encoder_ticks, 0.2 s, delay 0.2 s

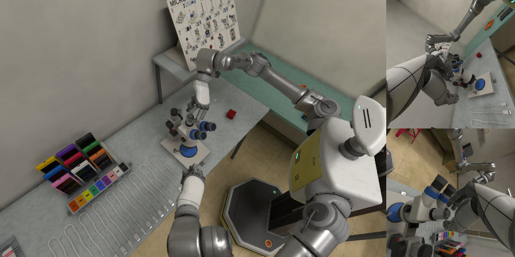R joints 84 45 -43 97 113 -75 -65, 640 1 336, 41 30 -86, -60 80 0, 39, tips 14 24 134, 26 79 135, 7 79 135, -12 47 61. L joints 37 61 13 117 117 -81 -40, 548 279 339, 37 -40 -84, 6 91 -41, 48, tips 13 -19 134, 25 -83 135, 7 -83 135, -11 -44 71. Torso joints 682. Base. Camera 501 491 995, 13 -54 -83, -94 -34 7
3001,2560,1557,3149,3333,1199,1312,39,14,24,134,26,79,135,7,79,135,-12,47,61,2467,2746,2190,3382,3377,1126,1597,48,13,-19,134,25,-83,135,7,-83,135,-11,-44,71,682,0,0,2048

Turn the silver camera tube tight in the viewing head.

3074,2503,1537,3007,3401,1067,1328,44,14,21,133,26,81,135,7,81,135,-11,44,70,2467,2746,2190,3382,3377,1126,1597,47,13,-18,134,25,-83,135,7,-82,135,-11,-44,71,682,0,0,2048
